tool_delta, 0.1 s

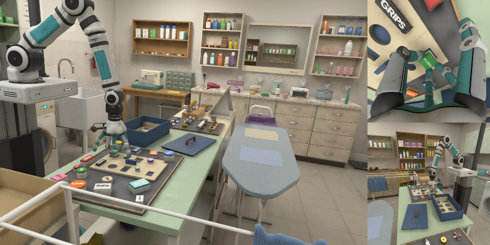R -296 470 1111, 0 100 -1, 27 1 96, 32, tips 0 -26 146, 89 -29 145, 13 18 145, -12 19 145, -89 -29 145. Base. Camera 519, 2 27 96, 100 -7 0

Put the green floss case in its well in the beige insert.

R500500510501500500486t500511495i501500500m504493498r495492498l500500500 B500500500
